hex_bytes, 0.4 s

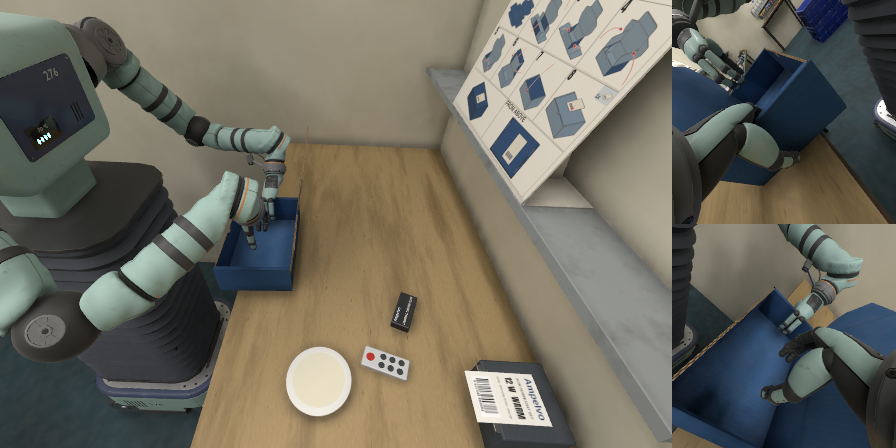R -165 505 492, 0 100 -6, 8 6 99, 48, tips 12 9 104, 18 69 105, 3 70 105. L -166 584 659, 2 100 -9, -1 9 100, 18, tips 13 -24 105, 17 -56 105, 4 -54 105. Base. Camera 1405, 2 68 73, 100 -3 0

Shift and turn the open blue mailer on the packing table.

8057D861A8008008006628008008008008008008008008007FF802807800817815F458027A880180083F80180084F801800800800
